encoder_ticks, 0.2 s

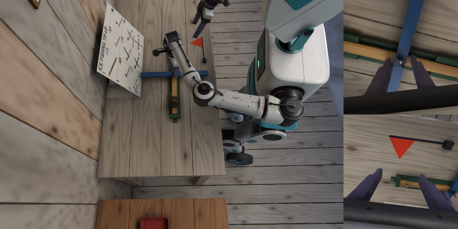R joints 114 74 -108 126 -95 76 -136, 438 -299 123, 34 5 -94, -15 99 0, 89. L joints 86 -4 -87 56 85 -90 -87, 521 -54 46, 0 0 -100, 53 -85 0, 46. Torso joints 320. Base. Camera 389 613 1074, 10 -37 -92, -99 -16 -4
3347,2889,817,3484,962,2911,502,89,3027,1998,1057,2689,3014,1019,1054,46,320,0,0,2048

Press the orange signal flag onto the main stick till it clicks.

3343,2833,823,3498,956,2953,680,50,3026,1999,1057,2690,3015,1019,1054,46,320,0,0,2048
